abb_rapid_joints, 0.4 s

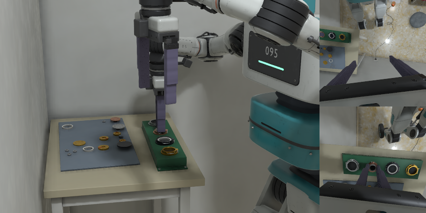R joints -36 69 40 137 -100 104 -127, 260 -391 853, 0 0 -100, 33 94 0, 27. L joints 117 6 -88 73 -65 102 -109, 440 -16 1088, 0 0 -100, 0 100 0, 128. Torso joints 309. Base. Camera 902 1015 1414, -39 -87 -31, -91 42 -1
T_ROB_R: MoveAbsJ [-35.8,69.4,39.5,137.3,-99.9,103.5,-127.2], vmax, fine, tool0;
T_ROB_R: g_MoveTo 27.5;
T_ROB_L: MoveAbsJ [117.2,5.9,-87.8,73.2,-65.1,102.1,-109.4], vmax, fine, tool0;
T_ROB_L: g_MoveTo 128.0;
Set_torso [308.7];
Set_base [0.0,0.0,0.0];

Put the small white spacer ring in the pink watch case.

T_ROB_R: MoveAbsJ [-35.9,69.3,39.5,137.3,-100.0,103.5,-127.3], vmax, fine, tool0;
T_ROB_R: g_MoveTo 33.5;
